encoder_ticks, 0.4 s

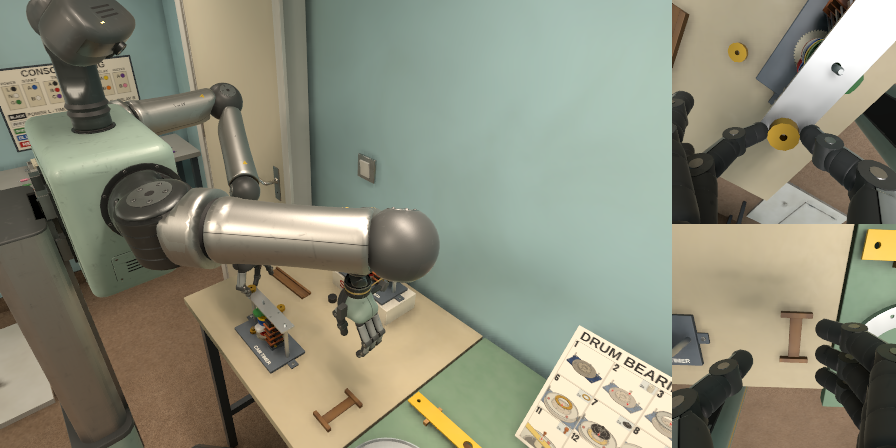R joints 100 56 -125 120 -63 -8 -127, 416 -292 189, 0 1 -100, 12 -99 -1, 51, tips 0 -35 145, 23 34 147, 0 34 147, -23 34 147. L joints 95 12 -128 123 -57 -17 -132, 336 72 147, 4 2 -100, -84 -54 -4, 25, tips 0 23 145, 23 -78 145, 0 -21 147, -23 -84 143. Torso joints 944. Base. Camera -56 -811 939, 53 67 -53, 78 -62 0
3186,2683,622,3411,1328,1959,607,51,0,-35,145,23,34,147,0,34,147,-23,34,147,3124,2179,590,3450,1399,1849,551,25,0,23,145,23,-78,145,0,-21,147,-23,-84,143,944,0,0,2048

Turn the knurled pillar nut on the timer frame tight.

3202,2682,611,3417,1329,1966,613,52,0,-35,145,23,34,147,0,33,147,-23,33,147,3083,2210,651,3440,1326,1864,1148,32,0,26,145,23,-91,138,0,-23,147,-23,-95,136,940,0,0,2048
